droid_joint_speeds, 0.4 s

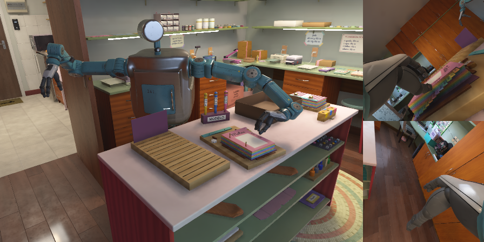R joints -38 83 81 113 87 -84 16, 432 -477 1049, 0 0 -100, 100 0 0, 96, tips 15 -12 123, 21 106 124, 4 106 125. L joints 85 80 -121 42 30 94 57, 438 560 888, 49 -56 -67, -44 51 -74, 20, tips 15 -28 125, 21 -63 126, 4 -63 126. Torso joints 215. Base. Camera 1562 395 1385, -91 -17 -38, -17 99 -3

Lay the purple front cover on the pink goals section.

[0.00, 0.00, 0.00, 0.00, 0.00, 0.00, 0.00, 0.00, 0.000, 0.000, 0.000, 0.000, 0.000, 0.000, 0.000, 0.000, 0.000, 0.40, 0.10, 0.11, 0.31, -0.64, -0.08, 0.21, 0.81, 0.001, -0.006, 0.000, 0.000, 0.000, 0.000, 0.000, 0.000, 0.000, 0.000, 0.000, 0.000, 0.000]
